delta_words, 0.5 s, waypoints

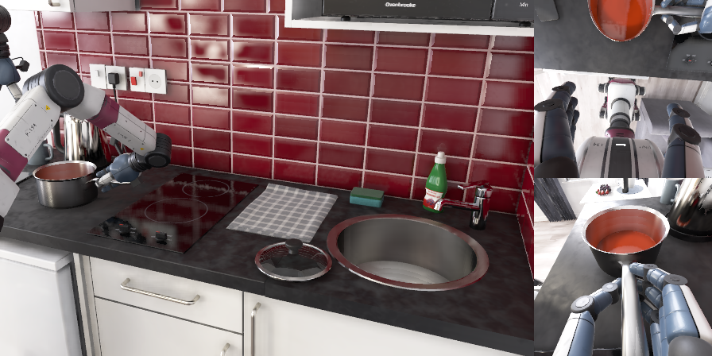R -472 512 1328, -80 52 29, 35 0 94, 2, tips 0 -4 143, 23 18 146, 0 16 146, -23 2 144. L -643 292 1200, 0 100 0, 94 0 -35, 126, tips 0 76 145, 23 -74 147, 0 -74 147, -23 -74 147. Camera 587, 1 35 94, 100 -2 0

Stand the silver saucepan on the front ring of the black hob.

R right 1 up 13 tipaway 0 close 2t500515492i500489496m500491497r500496498 L right 0
